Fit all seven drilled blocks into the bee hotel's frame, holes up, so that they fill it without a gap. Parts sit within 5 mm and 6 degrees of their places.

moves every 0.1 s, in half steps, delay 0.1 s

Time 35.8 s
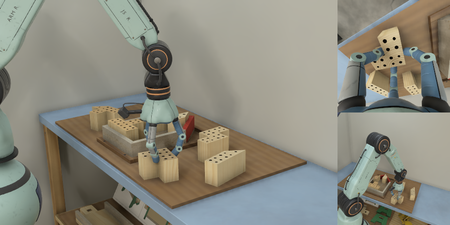C519 R492631560501600500542499591046t500470648i526516648m473516648e438501556

Rt500511494i484490491m516491491
R500498500t500516493i479487489m521488489
R500482500i480489491m519489491
R500464502i481489491
R498446510
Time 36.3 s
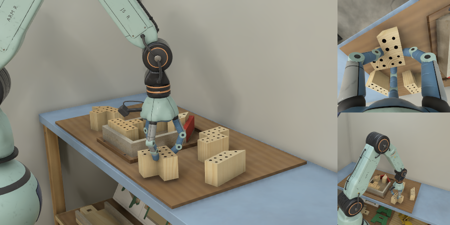C519 R492629560501600500542499591043t500469646i525514646m475514646e437501556

R495436519500498500500
R492438533500496500500
R489446545500496500500
R486456558500494500500
R483464568500492500500
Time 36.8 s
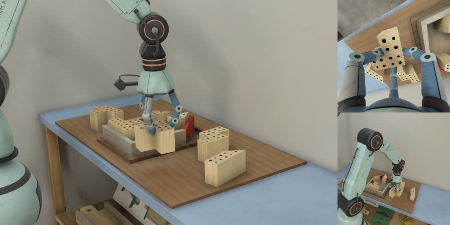C519 R490613569502600500540499592043t500469646i525514646m475514646e426495557

R479472586500490502500
R476482597501488502500
R475490603502488500500
R475494605502488500500
R475498605502490500500
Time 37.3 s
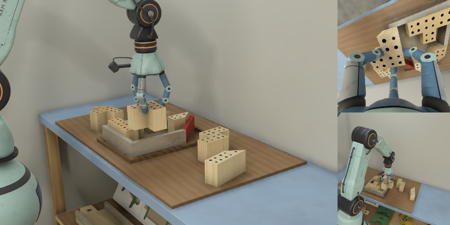C519 R484608593501600500530500595043t500469646i525514646m475514646e421494563

R474500607502490500500
R475500603
R474502599502496500500
R479506587
R483512570
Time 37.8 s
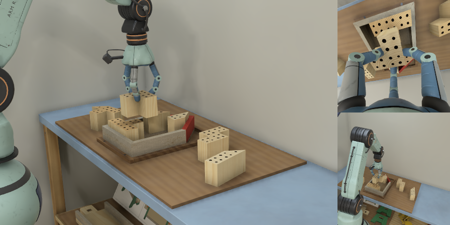C519 R477608621501600500524499597043t500469646i525514646m475514646e423497572

R490518543
R495520521i482488491m517489492
R498514508
R500506502500500500500
hold
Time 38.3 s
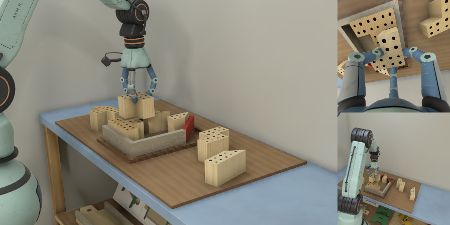C519 R475612630501600501524499597043t500469646i525514646m475514646e425500579

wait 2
R500502500
R500506502498502501500
R500508502
R500508502498500501500
R500508500
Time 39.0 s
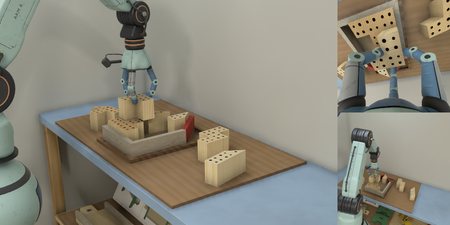C519 R475613630500600500525500597043t500469646i525514646m475514646e426501580

R500508500
R500508500
R500510500
R500514498
R500512498
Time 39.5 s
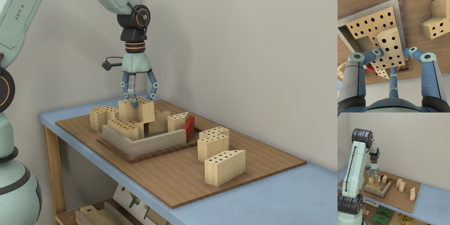C519 R475616630500600499524501597043t500469646i525514645m475514646e427502581

R500510500
R500510500
R500510500
R500510500i483487492
R498510500
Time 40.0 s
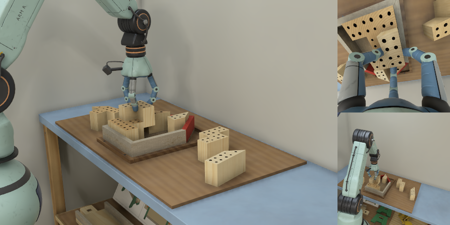C519 R475619630500600499524501597043t500469646i525514646m475514646e428503582

R498510500
R500510500
R500510500
R498510500
R498510500
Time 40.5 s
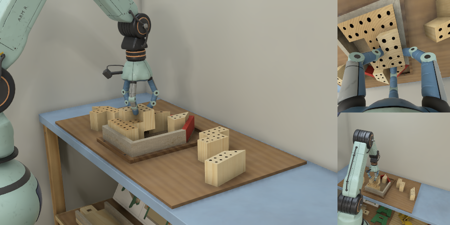C519 R475622630500600499524501597043t500469646i525514646m475514646e429504583

R500512500
R500512500t500512496i487490495m513492495
Rt500504499i495497499m505497499
Rt500499500i501500500m499500500
Rt500497500i502501500m497501500
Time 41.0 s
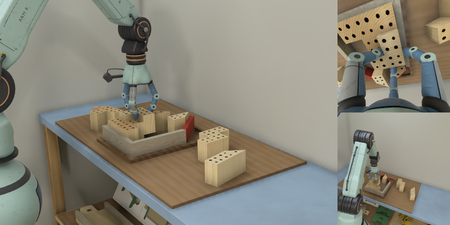C519 R475624630500600499524501597045t500468646i526514646m474514646e430505584

Rt500495500i504502500m496502500
Rt500494500i507504500m493504500
Ri506504500
Rt500498500m496503500
hold
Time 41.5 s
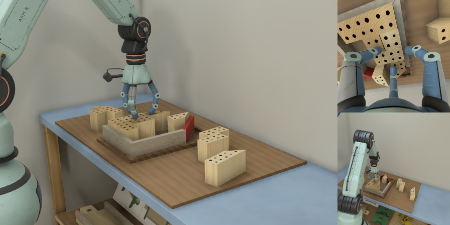C519 R475624630500600499524501597060t500461646i533518646m467518646e430505584

hold
R498480501503502497500
R492462506508506492500
R478460515523514483500
R464470528535522474500t500493500i506504500m494503500
R456482537541534477500t500481500i516509500m484509500
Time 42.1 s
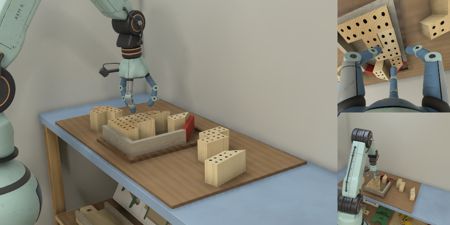C519 R473618632507600507529491595062t500461646i534519646m466519646e425500579

R450492544538542487500t500478500i519511500m481511500
R446498551530550503500m485509500
R443500556518554519500
R450506554495550530500i503502500
R454510553475540537500
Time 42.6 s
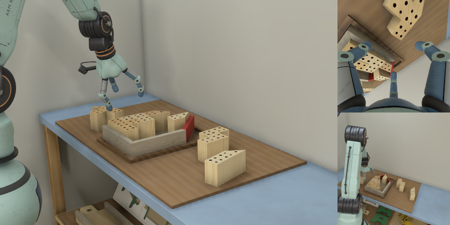C519 R460615645521594528563465569106t500439646i553530646m447530647e415495576

R457518551465526533500
R461526544467514525500
R473530528480506514500
R487530513
R495518503500500502500
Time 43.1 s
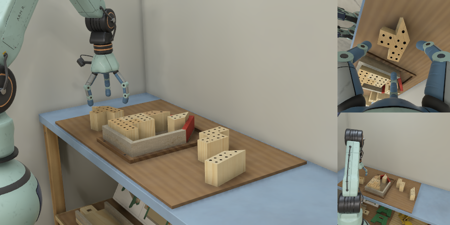C519 R449621656501600501582498557108t500438646i554531647m446531646e419505594

R498506500
hold
hold
R500512500
R500522500
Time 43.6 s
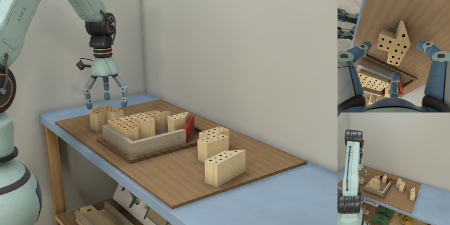C519 R448623656500600501582499557108t500438646i554531647m446531646e420506595

R500528500
R500526500
R500524500502500500500
R500520500
R500510500
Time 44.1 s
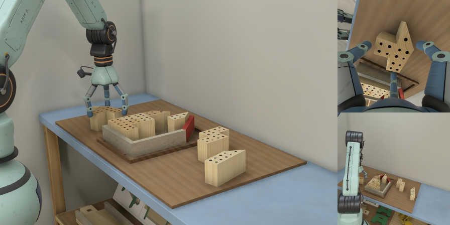C519 R448630656500600501582499557108t500438646i554531647m446531646e422509598

hold
hold
Rt500504500i496498500m504498500
Rt500507501i494497501m506497501
Rt500506500i496498500m504498500
Rt500510500i490494500m510494500
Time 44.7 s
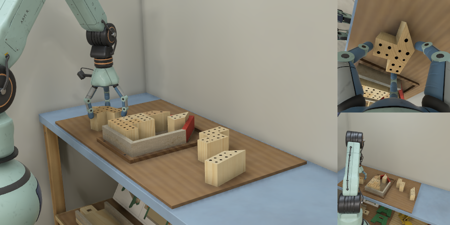C519 R448631656500600502582499557100t500443647i550529647m450529647e422509599

Rt500507500i491494500m510494500
Rt500498500i496497500m504498500
Rt500502500i491495499m508496499
Rt500510499i482490498m517491498
Rt500517498i476487496m523488496
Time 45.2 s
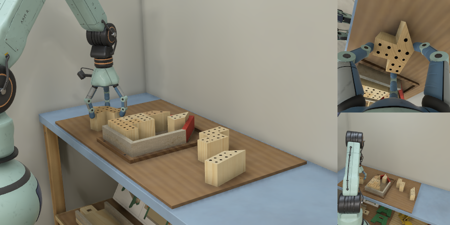C519 R448631656500600502582499557092t500445647i547526647m454526647e422509599

R500498500
R500482500
R502462500
R502444499500504498500t500515499
R505436495500510500500
R515436487500522500500
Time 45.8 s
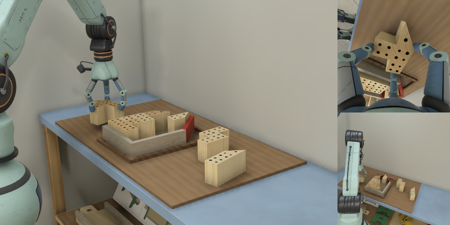C519 R448624656501600502583499556090t500447646i546526647m455525647e420506595

R526442478500534500500
R532456471500542500500
R535470467500548502500
R538478464498558501500
R540484460498564500500
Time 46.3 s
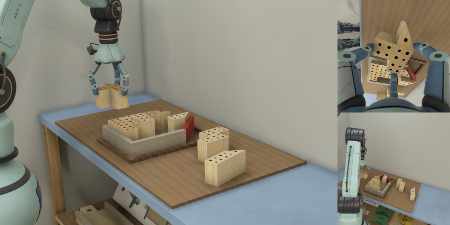C519 R455611650500600502596499526090t500447646i546526647m455525647e419501586

R543490459500566500500
R543494459500568500500
R542494461500570500500
R540496460500570500500i477486496
R543500457500570500500
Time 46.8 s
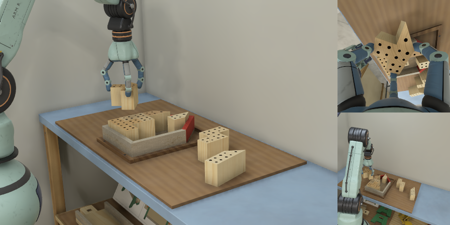C519 R466608639500600502593500464089t500447646i546526647m455525647e422499581

R546500456500568500500
R551500451498568500500
R558498446498568500500
R567500438500554500500
R570500433500538500500m520488497
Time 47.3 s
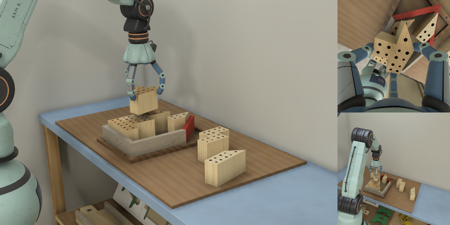C519 R480608626500600501552501415089t500447646i547525647m455525646e426499577

R562504439500520500500
R551508451
R532518469
R516520485
R505514495
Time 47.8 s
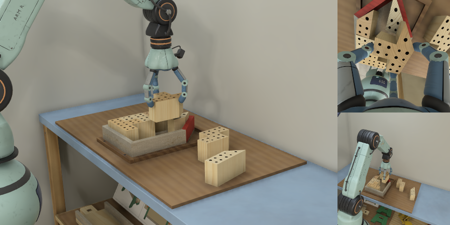C519 R494610612500600502536502407089t500446647i546525647m455525647e433502573

hold
hold
hold
hold
R498500500499502498500
R499502498
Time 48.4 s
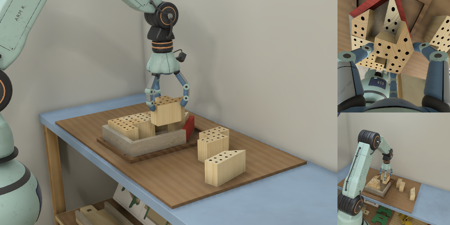C519 R495612611500600501536501407089t500446647i546525647m455525647e434502573

R499502498
R499504498
hold
R500506500
R500508500i478486496
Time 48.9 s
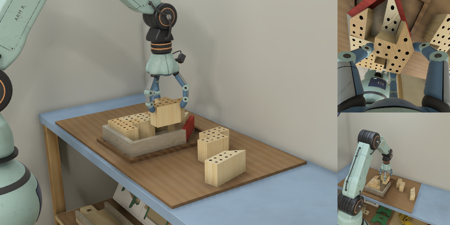C519 R495613611501600501535500406089t500446647i546525647m455525647e433502573

R500510500
R500510500
R500510500
R500510502
R500510502
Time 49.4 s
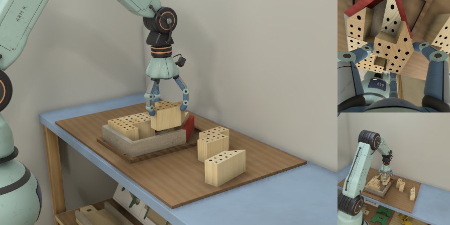C519 R495616611501600501535500406089t500446647i547525647m455524647e435503574

R500510500
R498510500
R498510500
R500510500
R500510500
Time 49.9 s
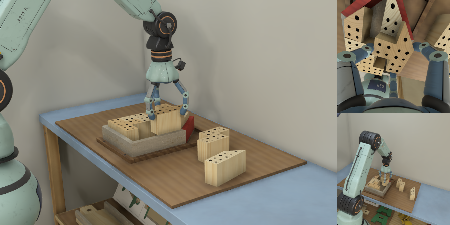C519 R495619611501600501535500406089t500446647i547525647m455524647e436504575

R500510500
R500510500
R500510500
R500510500
R500510500
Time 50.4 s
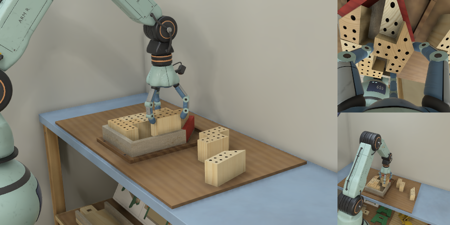C519 R495622611501600501535500406089t500446647i547525647m455524647e437505576

R500510500
R500510500
R500510500
R500510500
R500510500
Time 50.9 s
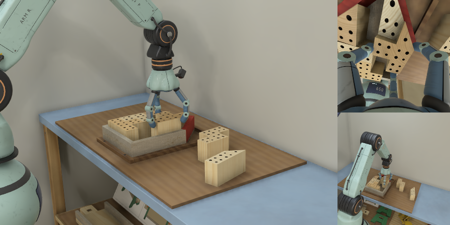C519 R495625611501600501535500406089t500446647i547525647m455524647e438506576

R500510498
R500510498
R500510500
R500510500
R500508500t500508500i489493499m510494499
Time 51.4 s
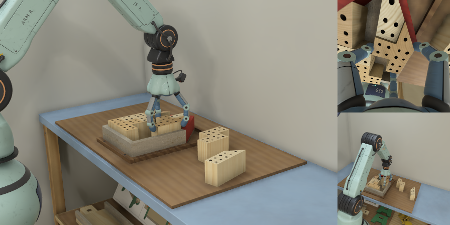C519 R495628611501600501535500406089t500446647i547525647m455524647e440508577

Rt500501500i500500501m500500501
Rt500498500i502501500m498501500
Rt500496500i503502500m497502500
Rt500492500i506504500m492505500
Ri506505500m492505500
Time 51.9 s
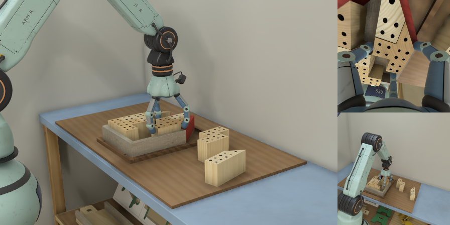C519 R495629611501600501535500406096t500443647i549527647m452526647e440508577

Rt500497500i503503500m495504500
hold
hold
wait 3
R500482500
R500464500
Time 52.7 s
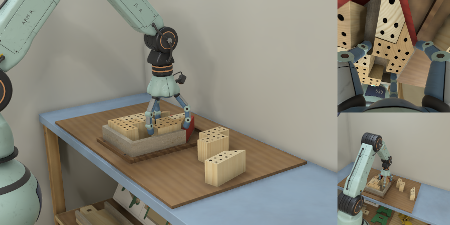C519 R495628611501600501535500406108t500438647i554530647m446530647e440508577

R503452497501500496500
R507450487504498493500t500509500i495498500m504498500
R520454462509494482500t500515500i490495500m510495500
R534464436512490466500i490495500
R542480422513486456500t500506500i490494500m510495500
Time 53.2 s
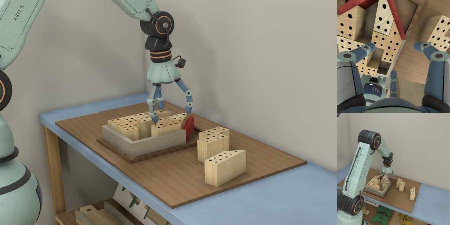C519 R498616606512599506538501407092t500449647i547527647m452528647e433501571

R546494414509482453500t500502500i491495500m509495500
R548500413499478463500t500501500i496498500m504498500
R550502413487478476500t500504500i496498500m504497500
R552502414482478489500t500501500i499500500m501499500
R554502414482478500500t500505499i493496498m507496498
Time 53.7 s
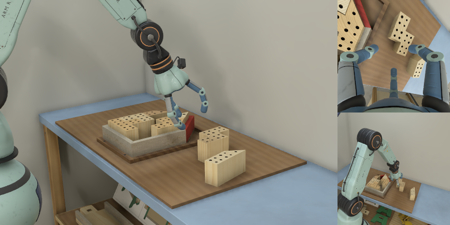C519 R512614583540591511553487416074t500454647i538522647m461523647e428496561

R556502415479478518500t500501500i499499500m501499500
R558502415479482534500t500507499i492495498m508495498
R558504415485486546500t500501500i502501500m498501500
R555508417491490547500m498501500
R547520425494494534500
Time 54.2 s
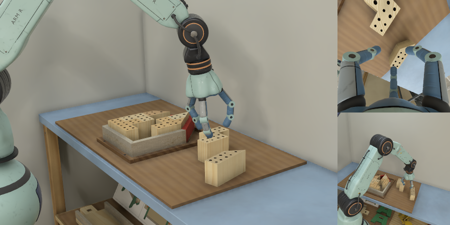C519 R527615559514599502570492429064t500459646i534519646m466519646e443505556

R535532441496498517500
R521536466i501501501
R508532485t500499500
R500518498500502500500
R500508500
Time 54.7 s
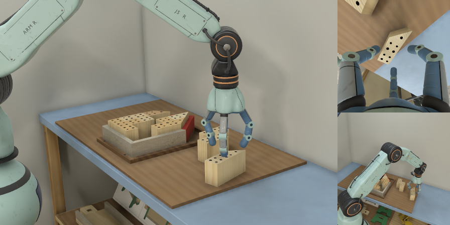C519 R533623548501600500572499431070t500457646i537522647m463521646e457517551

hold
hold
R500510502500498500500
R500520500
R500526500
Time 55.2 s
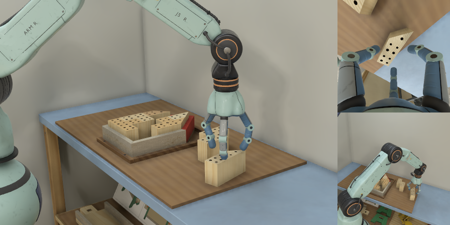C519 R533625549501600500572500431070t500457646i537522647m463521646e458518551

R500526500
R500524500
R500518500
R500510500
hold
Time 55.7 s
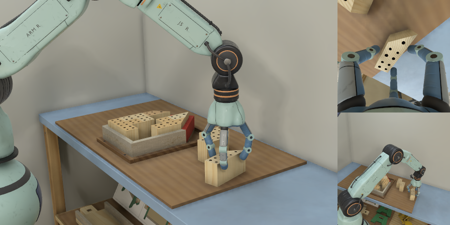C519 R533630549501600501572500431070t500457646i537522647m463521646e461521551

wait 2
R502500500499500498500t500501500i498499499m502499500
Rt500505499i493496498m506497499
Rt500510500i491494500m509495500
Rt500511501i491494501m510495501
Rt500510501i492495501m509495501
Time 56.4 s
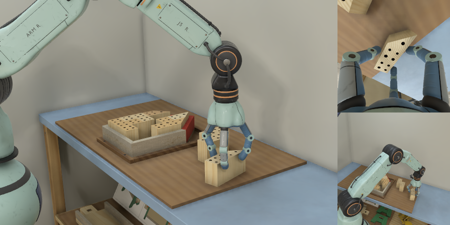C519 R533631549502600500572498431059t500462646i532519646m468519646e461521551

Rt500501499i498499499m501499499
Rt500505497i494496497m505495497
Rt500510496i490492495m509492495
Rt500511497
R500496500t500515496i491491496m510491496
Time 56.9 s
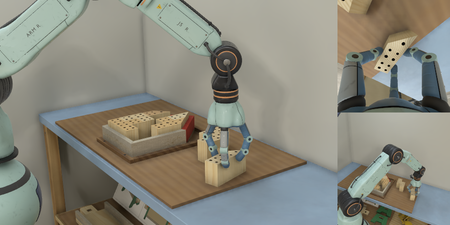C519 R533631549502600500572498431047t500465646i524516645m475516645e461521551

R500482500i494491498m506491498
R500466502i496491498
R496450507t500514496i497490498m503490498
R492440515
R489440528500502500500
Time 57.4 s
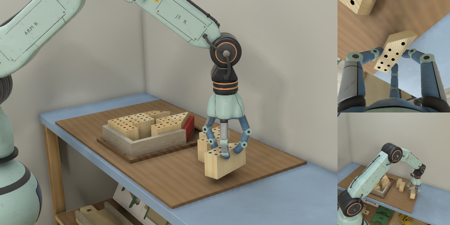C519 R533624549502600500572498431042t500465646i521515645m479515645e458517551

R484446539500504502500i498489497m502490497
R478456548500506502500
R476464556500508500500
R468472571500510500500i499490498m501490498
R463478584502510500500
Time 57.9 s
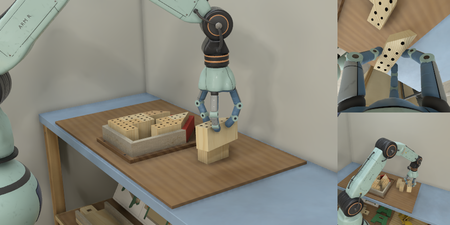C519 R528611560502600500569498428042t500464647i521514645m479514644e450510556

R461486591501512502500i500489498m500490498
R458492595500514502500
R458498595500514500500
R458500597502512500500
R458500595502512500500
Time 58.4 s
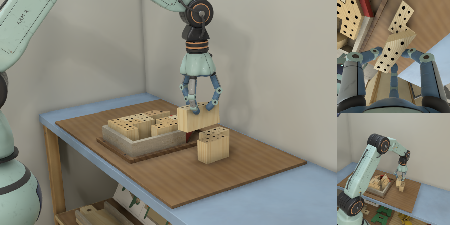C519 R517608585502600499560498420042t500464647i522513645m479514644e442506565

R459500593502510500500
R458500595502508500500
R458500595500506500500
R459500593500504500500t500516495m499490499
R463502586
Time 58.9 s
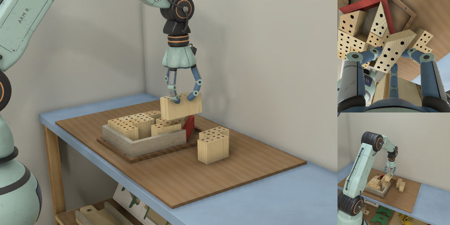C519 R506608611502600500553499415042t500464647i522513645m479514644e438505574

R468506574
R474510557
R483516537
R491520518
R499514506
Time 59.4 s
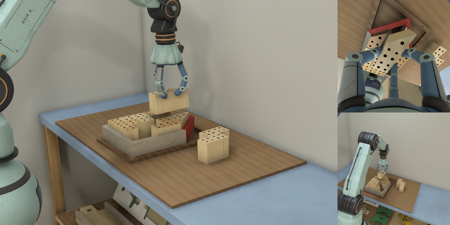C519 R498610628502600500552499415042t500464647i522513645m478513645e437508582

R500504502502500500500
hold
hold
hold
R502500499498502500500
